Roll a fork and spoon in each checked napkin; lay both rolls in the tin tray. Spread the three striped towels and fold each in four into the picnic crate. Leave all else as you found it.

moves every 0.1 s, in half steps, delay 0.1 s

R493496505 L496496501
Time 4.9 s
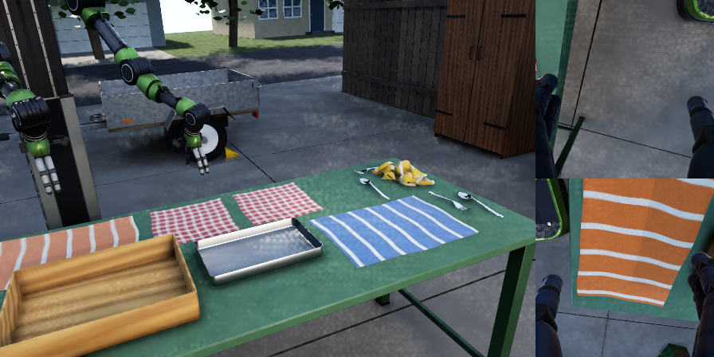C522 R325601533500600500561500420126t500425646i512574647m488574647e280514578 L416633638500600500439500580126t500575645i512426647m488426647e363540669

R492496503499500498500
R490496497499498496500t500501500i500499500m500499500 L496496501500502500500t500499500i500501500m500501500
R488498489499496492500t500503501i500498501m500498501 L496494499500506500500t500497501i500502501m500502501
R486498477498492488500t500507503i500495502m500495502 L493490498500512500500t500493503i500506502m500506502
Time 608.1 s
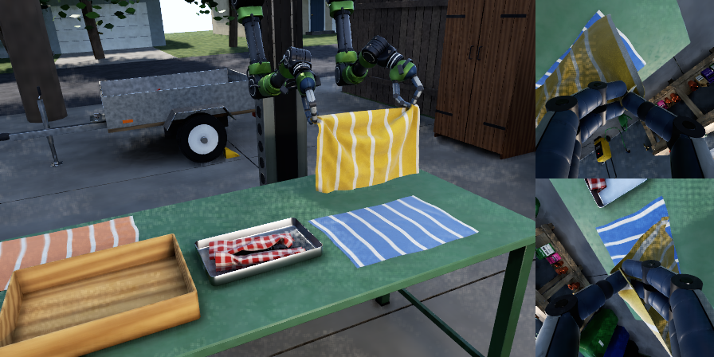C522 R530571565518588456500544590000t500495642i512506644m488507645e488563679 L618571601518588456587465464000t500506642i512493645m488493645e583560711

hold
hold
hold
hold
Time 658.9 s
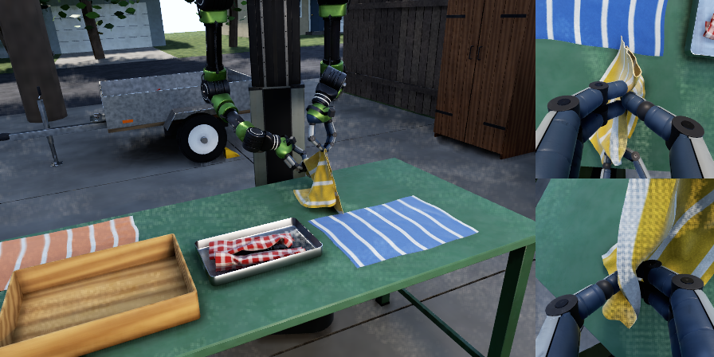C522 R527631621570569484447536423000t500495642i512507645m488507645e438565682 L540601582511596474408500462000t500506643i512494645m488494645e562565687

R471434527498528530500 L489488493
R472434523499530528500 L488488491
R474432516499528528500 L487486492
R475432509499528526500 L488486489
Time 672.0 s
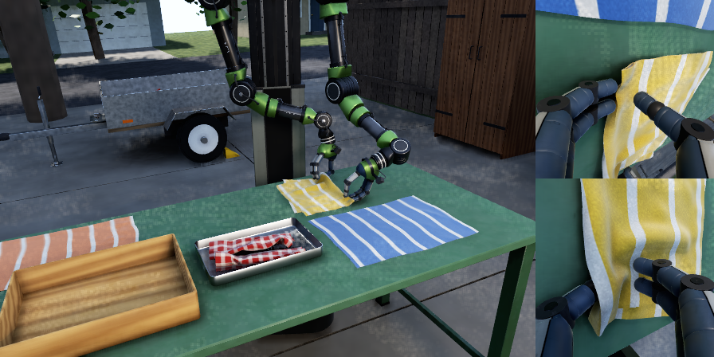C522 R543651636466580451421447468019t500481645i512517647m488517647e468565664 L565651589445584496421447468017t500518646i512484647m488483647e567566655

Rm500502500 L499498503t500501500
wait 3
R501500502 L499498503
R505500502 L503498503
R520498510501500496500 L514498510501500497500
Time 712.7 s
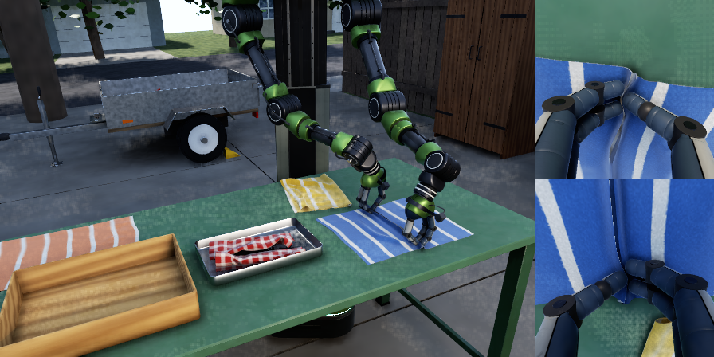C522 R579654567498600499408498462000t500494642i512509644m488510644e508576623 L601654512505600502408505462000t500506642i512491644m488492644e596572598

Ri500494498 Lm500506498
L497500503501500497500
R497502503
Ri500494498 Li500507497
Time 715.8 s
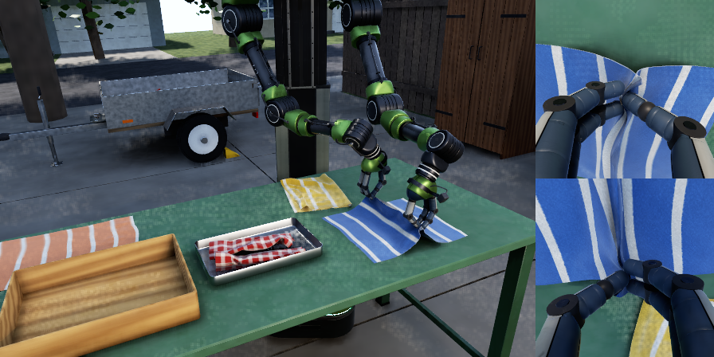C522 R579640566498600499407498462000t500496642i512507645m488508645e506577624 L600640512502600501408503462000t500506642i512491644m488493644e595575603

hold
R499496503t500509496
hold
hold
R499498503
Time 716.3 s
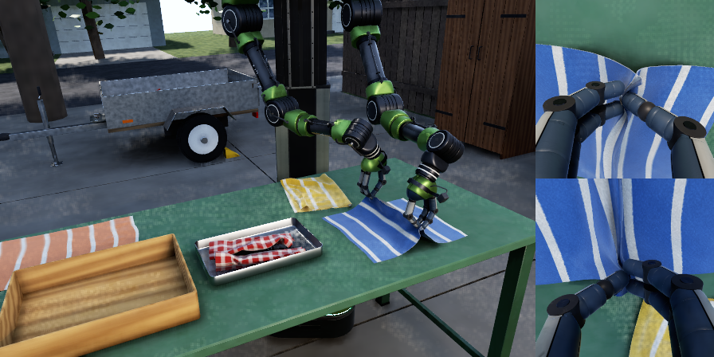C522 R579639566498600499407498462000t500496643i512507645m488508645e506578625 L600640512502600501408503462000t500506642i512491644m488493644e595575603

R499496503 L499494503
R499484503e499484498 L499482503e501484496
R497466503e499468498 L499466503e501466496
R497446503e499452498 L497448503e501450496
R497434503e499444498 L497434503e501444497
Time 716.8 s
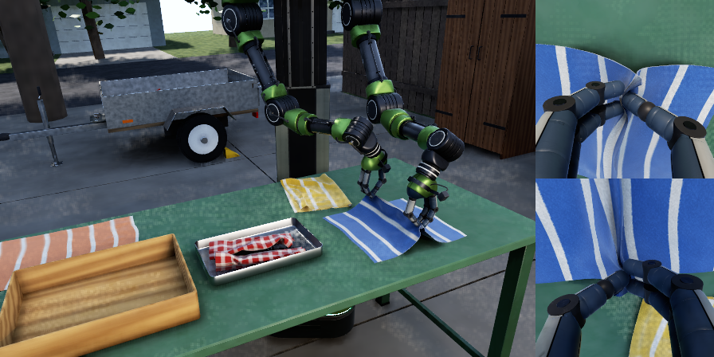C522 R579637566498600499407498462000t500496643i512507645m488508645e506576625 L600638512502600501408503462000t500506642i512491644m488493644e595573603

R499436503e501442497 L497434503e501442496
R498438501e501442496 L499436503e501442496
R498442501e501444496 L499442503e501442496
R498444501e501444497 L499442503e501442496
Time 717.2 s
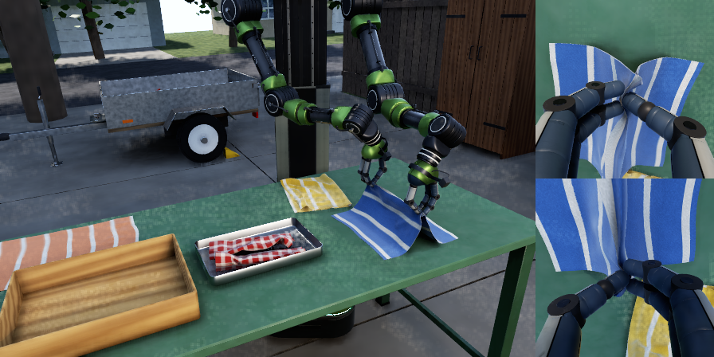C522 R579627566498600499407498462000t500496643i512507645m488508645e506567625 L600627513502600501408503462000t500506642i512491644m488493644e595564603

R499446503e501444497 L499444503e501442496
R499448503e501444497 L499446503e501442496
R499454503e501444497 L497454503e502442493
R497470503e501456497 L497470503e502454493
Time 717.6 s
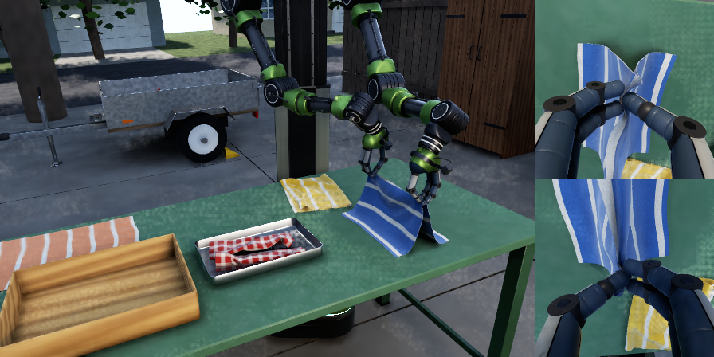C522 R579618566498600499407498462000t500496643i512507645m488508645e506558625 L600618512502600501408503462000t500506642i512491644m488493644e595555603

hold
hold
R498496501 L498496501
hold
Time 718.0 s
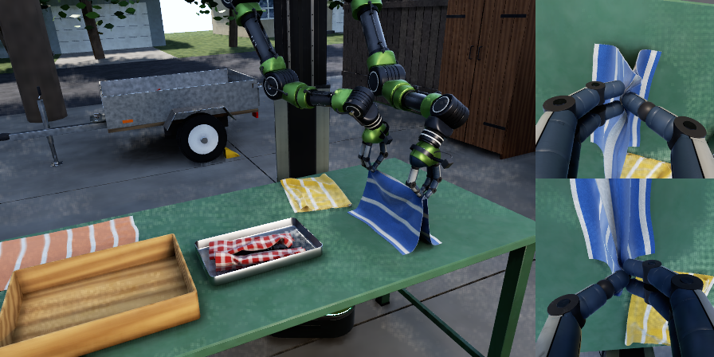C522 R579615566498600499407498462000t500496643i512507645m488508645e506553625 L600615513502600502408503462000t500506642i512491644m488493644e595550603

hold
hold
hold
R499496503 L499494503
R499484503e501484497 L499484503e501484496
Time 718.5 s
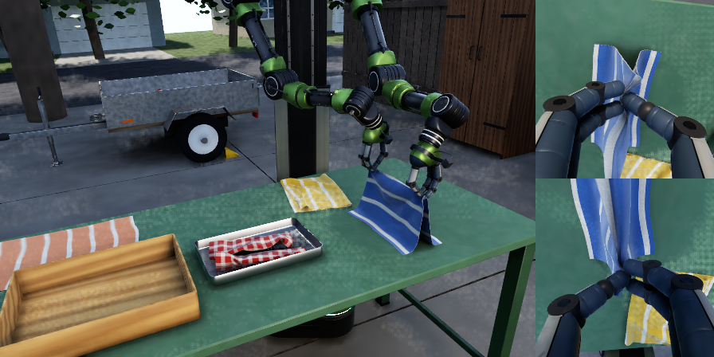C522 R579614566498600499407498462000t500496643i512507645m488508645e506553625 L600615512502600501408503462000t500506642i512491644m488493644e595550603

R499468503e501468497 L499466503e501466496
R499450503e501452497 L499450503e501450496
R497446503e501444497 L497446503e501444496
R497452503e501450497 L497452503e501448496
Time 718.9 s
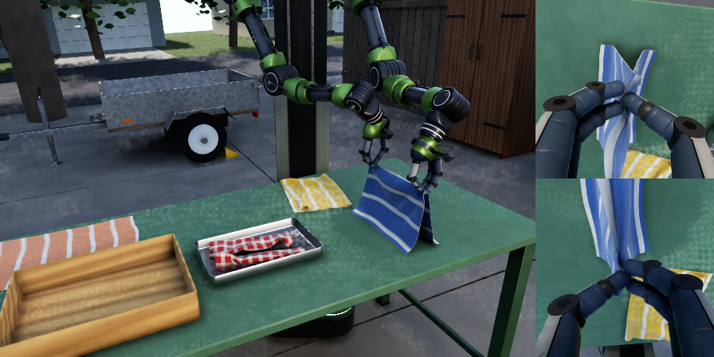C522 R579609566498600499407498462000t500496643i512507645m488508645e506549625 L600609512502600501408503462000t500506642i512491644m488493644e595546603

R497470503e501466497 L497468503e501464496
hold
L499494503
hold
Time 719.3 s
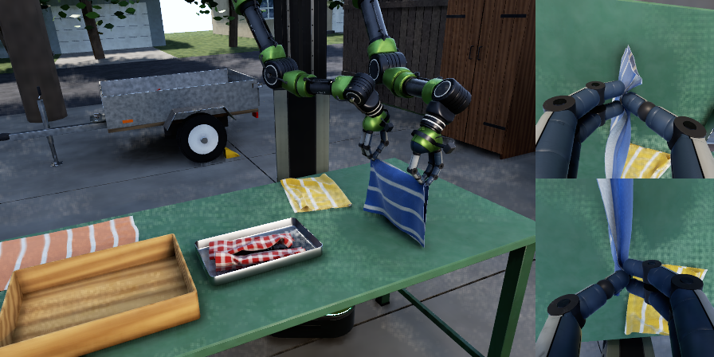C522 R579605566498600499407498462000t500496643i512507645m488508645e506543625 L600605513502600501408503462000t500506642i512491644m488493644e595540603

hold
hold
hold
hold
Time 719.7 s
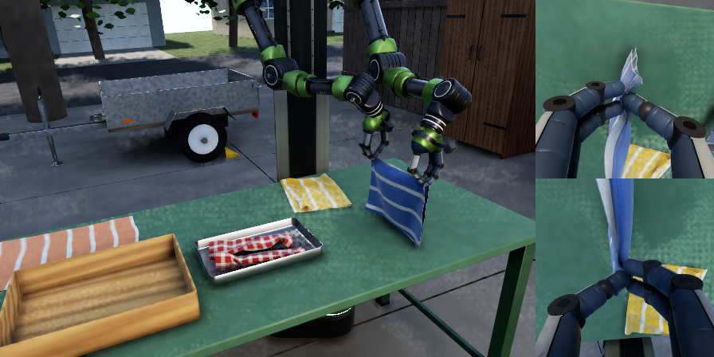C522 R579605566498600499407498462000t500496643i512507645m488508645e506543625 L600605512502600501408503462000t500506642i512491644m488493644e595540603

hold
hold
hold
R499494503 L497494503
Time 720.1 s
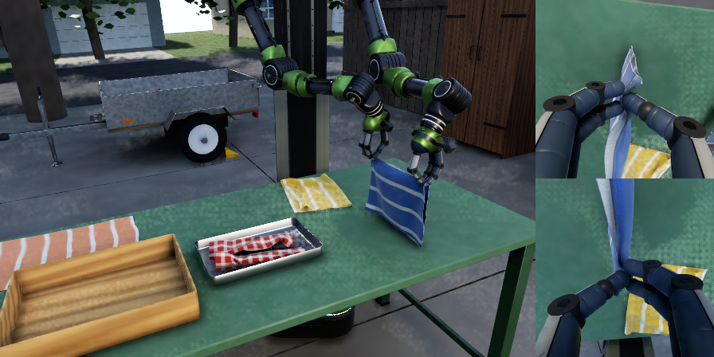C522 R579605566498600499407498462000t500496643i512507645m488508645e506543625 L600605512502600501408503462000t500506642i512491644m488493644e595540603

R497490503 L495490504
R493482505 L493484505
R491476505 L491476505500502500500
R488470508 L487468507
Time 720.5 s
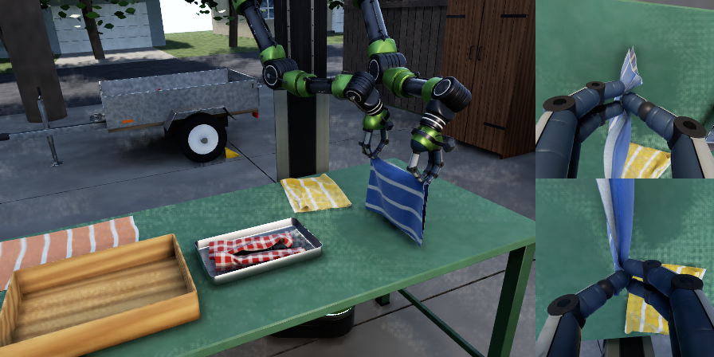C522 R579603566498600499407498462000t500496643i512507645m488508645e506543625 L600603513502600501408503462000t500506642i512491644m488493644e595540603

R484464510500502500500 L482462510
R477464514 L477462512500502500500
R472464518 L470464517
R464466523500502500500 L460466520500502500500
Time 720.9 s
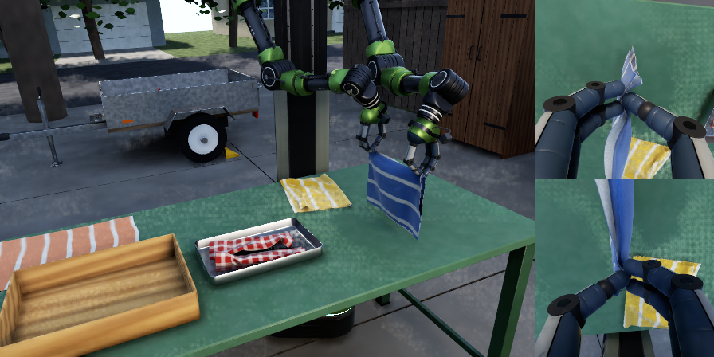C522 R576598568498600499407498463000t500496643i512507645m488508645e504544627 L597598514502600501407503463000t500506642i512491644m488493644e594541604

R457468528 L450468526500502500500
R447470531499504498500 L442468529500504500500
R442472535 L435472533500504500500i500508497
R437476537502504499500 L432476535500504500500
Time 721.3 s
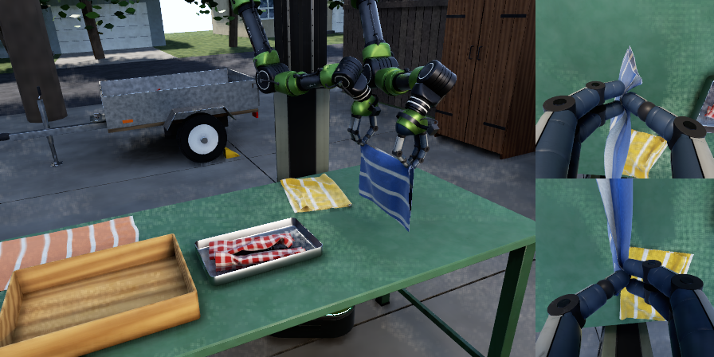C522 R569593572499600499407498464000t500496643i512507645m488508645e499548631 L590593518502600501407503464000t500506642i512491644m488493644e591544608

R437480537502504499500 L430480537501504502500
R437486537 L430484537501504502500
R439490536500504500500 L432490537m500506497
R439494536 L432494535498504501500
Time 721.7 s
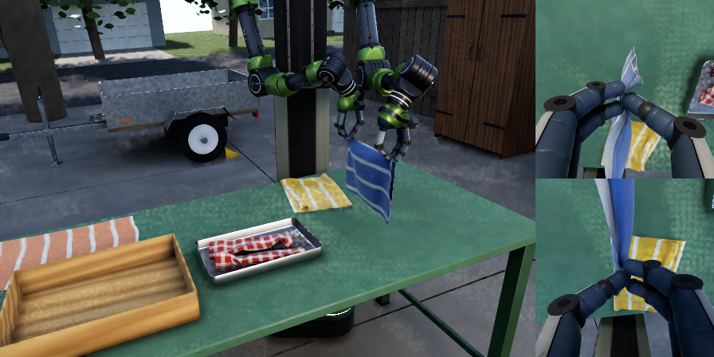C522 R559590578500600499406499466000t500496643i512507645m488508645e492552638 L578590523502600501406502467000t500506642i512492645m488493645e587547613

R441496536501504502500 L434496534
R442498535500504500500 L435496533501504502500
R442498535500504500500 L435496533501504502500m500506498
R441498536500504500500 L435496531501504502500
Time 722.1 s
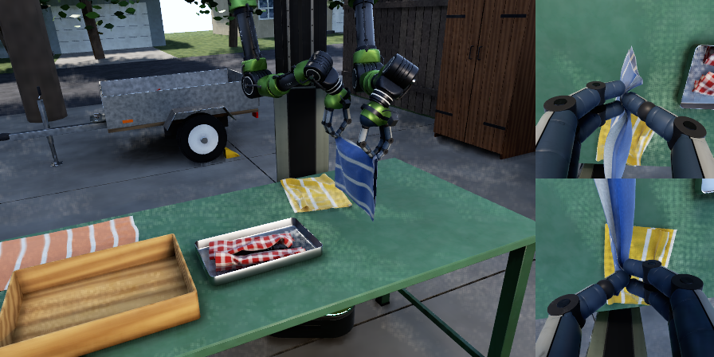C522 R550589583500600499405499468000t500496643i512507645m488508645e485555645 L568589529502600501405502468000t500506642i512492645m488493644e583550619

R442498535 L435498533
R442498535500504500500 L435498533500504500500
R442498535 L435498533t500492497
R441500536502504499500 L435498533499504503500
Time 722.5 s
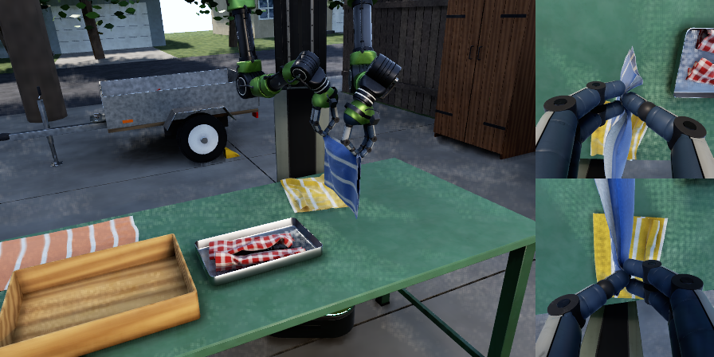C522 R540589589500600499405500470000t500496643i512507645m488508645e479556653 L557589534501600501405502470000t500506642i512492645m488493645e580551622

R441500536 L434498534499504503500
R441500536500504500500 L434498534i500508497m500507497
R442498535501504502500 L435498533500504500500
R442498535501504502500 L435498533500504500500
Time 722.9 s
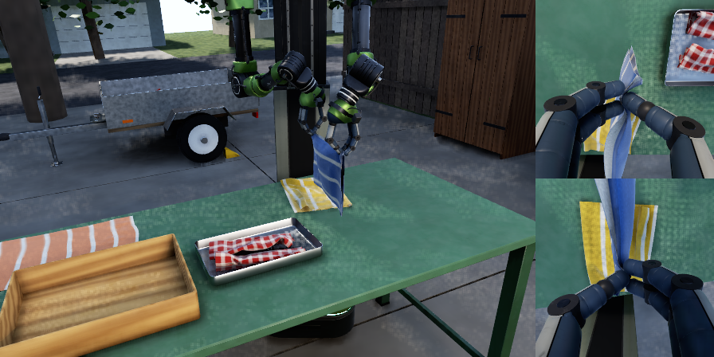C522 R531589594500600499404500472000t500496643i512507645m488508645e473557661 L546589539501600500404501472000t500506642i512492645m488493645e578552626

R442498535500504500500 L435498533
R443500537500504500500 L434498534501504502500
R441500538500504500500 L434498534
R441498538 L434498536501504502500
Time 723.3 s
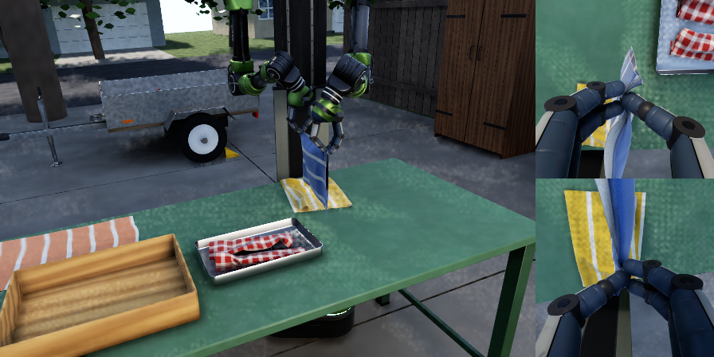C522 R521589600500600500403500475000t500496643i512507645m488508645e469557670 L535589544501600500403501474000t500506642i512492645m488493645e576553629

R441498536500504500500 L436498535499504503500
R444498534 L439498532499504503500
R447500531500504500500 L442498529
R455500529 L450500526500504500500
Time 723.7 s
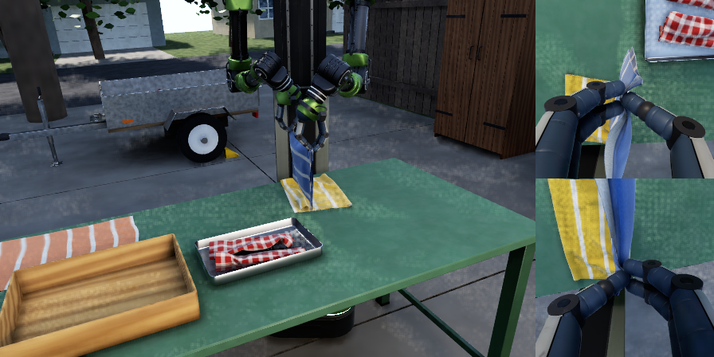C522 R511589606501600500403501477000t500496643i512507645m488508645e466555679 L525589550500600500403500476000t500506642i512492645m488493645e574553631

R460500525501502502500 L456500524
R469500521501502502500 L465500521
R476500517 L472498516
R483498512 L481498511
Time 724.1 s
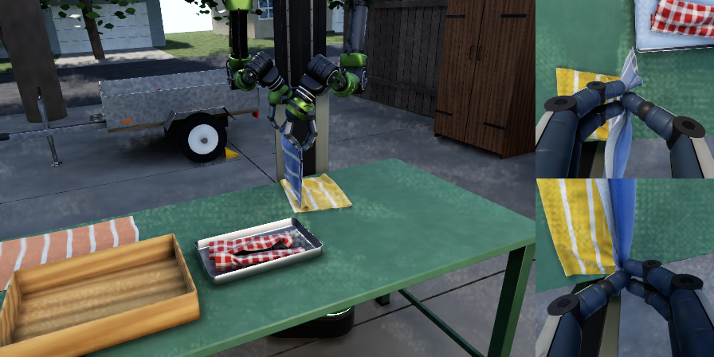C522 R505589609501600500402501478000t500496643i512507645m488508645e466553686 L517589553500600500402500478000t500506642i512492645m488493645e572553632

R488498508 L488498508
L493498505
hold
hold
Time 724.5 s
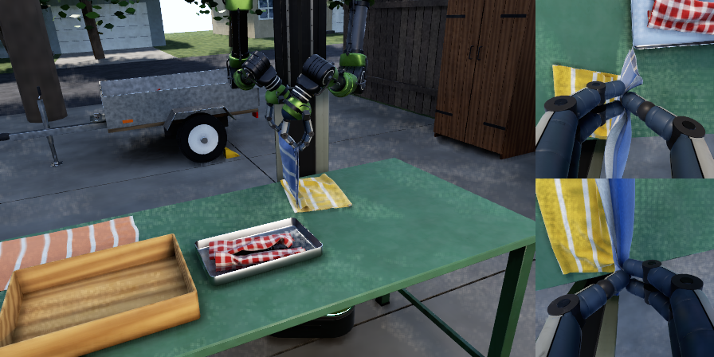C522 R503589610500600500402500478000t500496643i512507645m488508645e466553688 L515589554500600500402500478000t500506642i512492645m488493645e571553632

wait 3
R503500503 L503498503
hold
hold
L503500503
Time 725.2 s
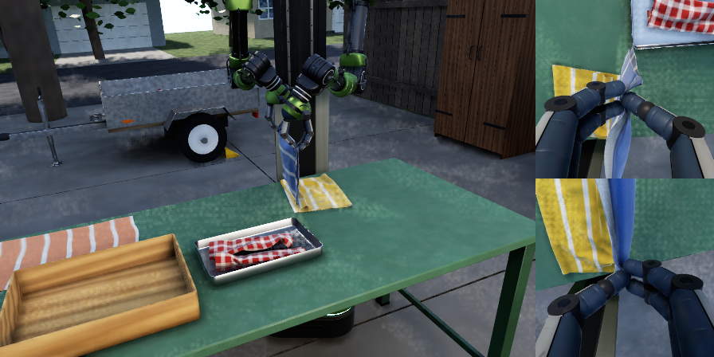C522 R503589610500600500402500478000t500496643i512507645m488508645e466553688 L515589554500600500402500478000t500506642i512492645m488493645e571553632

hold
hold
L501498502
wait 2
B501496501
B502488503
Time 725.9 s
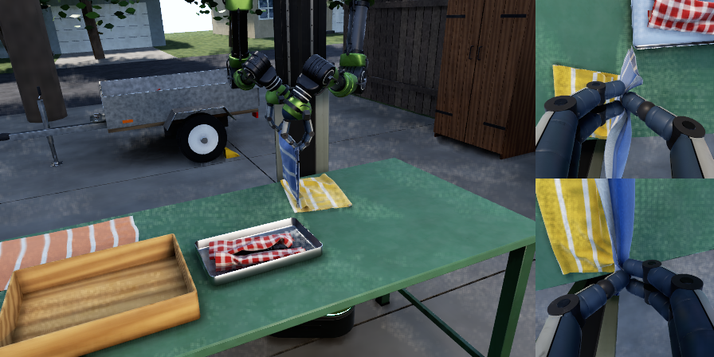C522 R503589611500600500402500478000t500496643i512507645m488508645e466553688 L515589554500600500402500478000t500506642i512492645m488493645e571554633

B503479505
B504471506
B506464508
B507456510
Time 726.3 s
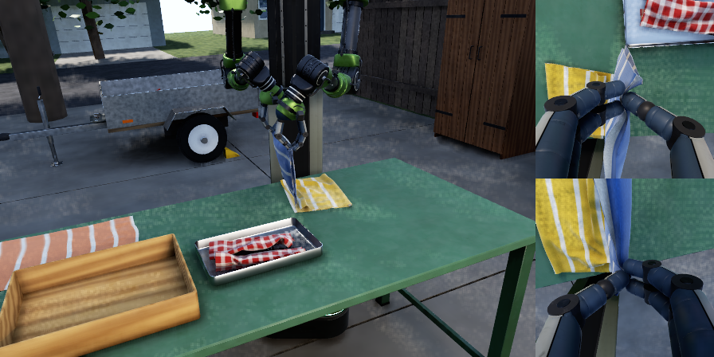C522 R495589609500600500403500477000t500496643i512507645m488508645e459553687 L509589553500600500403500476000t500506642i512492645m488493645e564553632

B508450512
B509444513
B510440514
B510437514
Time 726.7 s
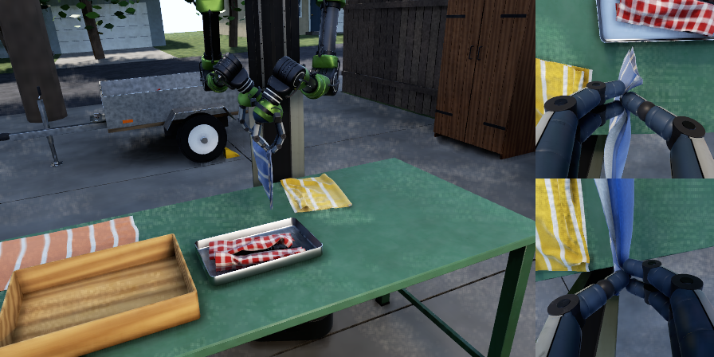C522 R476589606500600500404500473000t500496643i512507645m488508645e438553682 L491589550500600500404500473000t500506642i512492645m488493645e545553631

B510435515
B511433515
B511432516
B511433515
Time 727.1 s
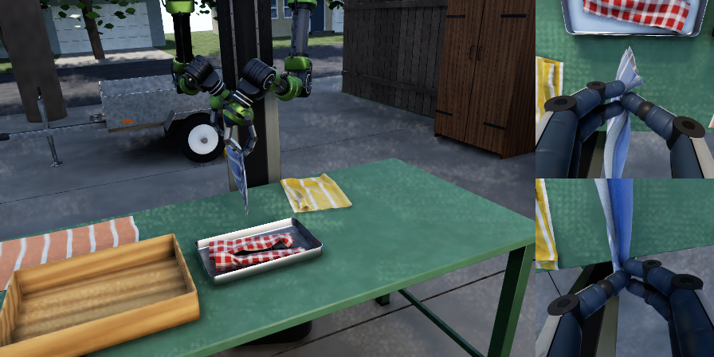C522 R451589601500600500405500469000t500496643i512507645m488508645e411553676 L469589546500600500405500469000t500506642i512492645m488493645e520554629

B511436515
B510439514
B509444513
B508449512
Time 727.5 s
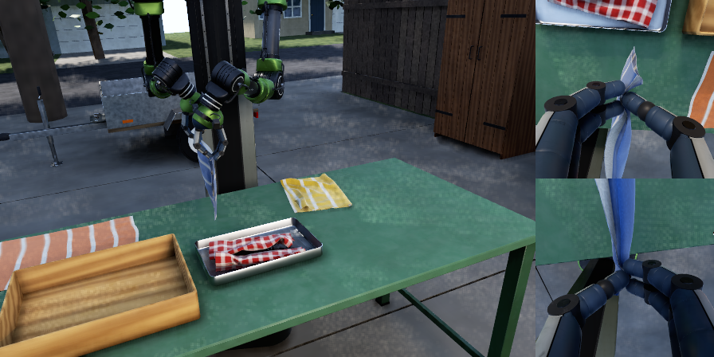C522 R427589594500600500406500465000t500496643i512507645m488508645e384553667 L447589540500600500406500465000t500506642i512492645m488493645e495553626

B507455511
B506462509
B505470507
B504478505
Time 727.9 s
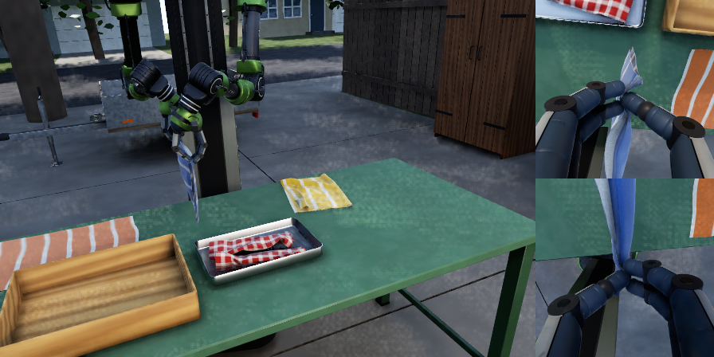C522 R412589590500600500407500462000t500496643i512507645m488508645e365553661 L434589536500600500407500462000t500506642i512492645m488493645e478554623

B502486503
hold
hold
hold
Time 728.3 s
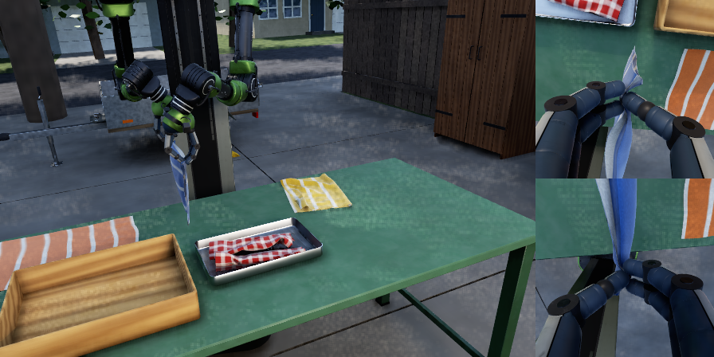C522 R408589588500600500408500462000t500496643i512507645m488508645e358553659 L430589535500600500408500462000t500506642i512492645m488493645e472554622

hold
hold
hold
hold
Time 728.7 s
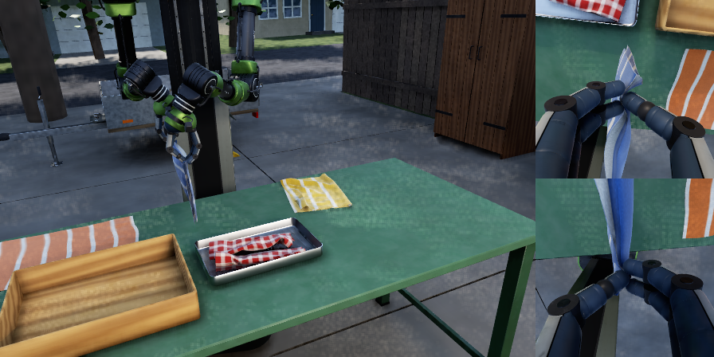C522 R409589588500600500408500462000t500496643i512507645m488508645e359553659 L431589535500600500408500462000t500506642i512492645m488493645e472554622

hold
hold
hold
hold
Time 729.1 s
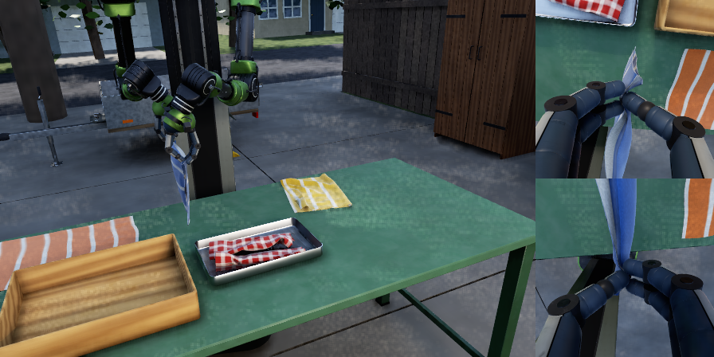C522 R408589588500600500408500462000t500496643i512507645m488508645e359553659 L430589535500600500408500462000t500506642i512492645m488493645e472554622

hold
hold
hold
hold
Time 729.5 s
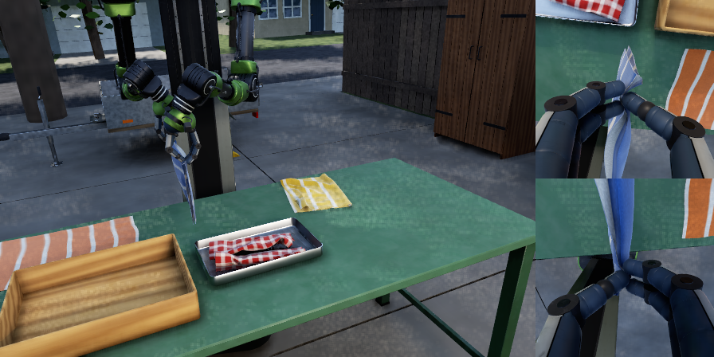C522 R408589588500600500408500462000t500496643i512507645m488508645e359553659 L430589535500600500408500462000t500506642i512492645m488493645e472554622

hold
hold
hold
hold
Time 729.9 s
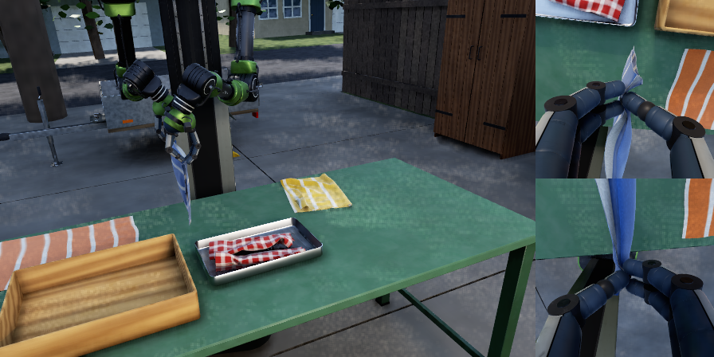C522 R408589588500600500408500462000t500496643i512507645m488508645e359553659 L430589535500600500408500462000t500506642i512492645m488493645e472554622

hold
hold
hold
hold
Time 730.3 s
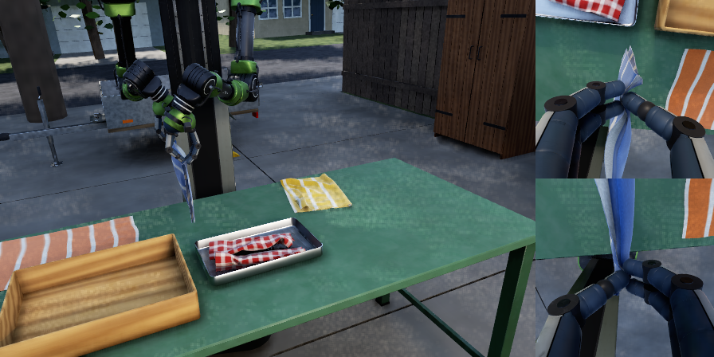C522 R408589588500600500408500462000t500496643i512507645m488508645e359553659 L430589535500600500408500462000t500506642i512492645m488493645e472554622

hold
hold
hold
hold
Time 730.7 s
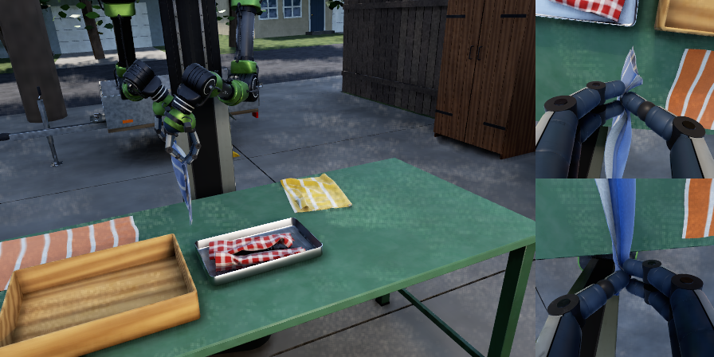C522 R408589588500600500408500462000t500496643i512507645m488508645e359553659 L430589535500600500408500462000t500506642i512492645m488493645e472554622

hold
hold
hold
hold
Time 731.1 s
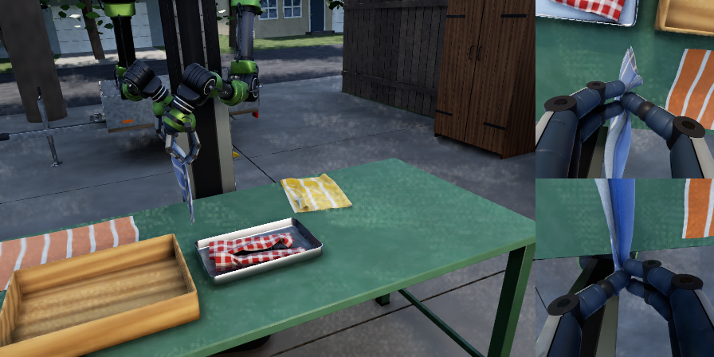C522 R408589588500600500408500462000t500496643i512507645m488508645e359553659 L430589535500600500408500462000t500506642i512492645m488493645e472554622

hold
hold
hold
hold
R501506502 L501506502
